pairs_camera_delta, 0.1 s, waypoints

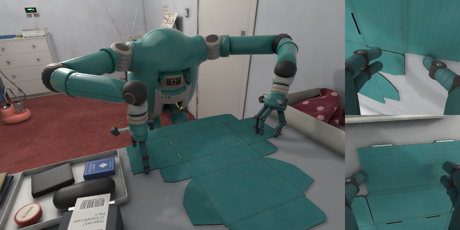R -104 136 699, -1 83 55, -34 -52 78, 115, tips 0 -67 146, 12 66 147, -12 66 147. L 360 63 779, -21 97 11, 92 16 35, 60, tips 0 39 146, 12 -38 146, -12 -38 146. Base. Camera 1238, -4 -89 -46

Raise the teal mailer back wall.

R: position x=-12 y=-16 z=+32 rotation rx=+0.7 ry=-0.1 rz=-0.1 grip=-2 thumb thumb_x=+0 thumb_y=+2 thumb_z=+0 index index_x=+0 index_y=+0 index_z=+0 middle middle_x=+0 middle_y=+0 middle_z=+0 | L: position x=-14 y=-15 z=+35 rotation rx=+0.5 ry=-0.3 rz=+0.4 grip=+3 thumb thumb_x=+0 thumb_y=+2 thumb_z=+0 index index_x=+0 index_y=+0 index_z=+0 middle middle_x=+0 middle_y=+0 middle_z=+0 | base forward=+0 left=-1 turn_left=+0.0
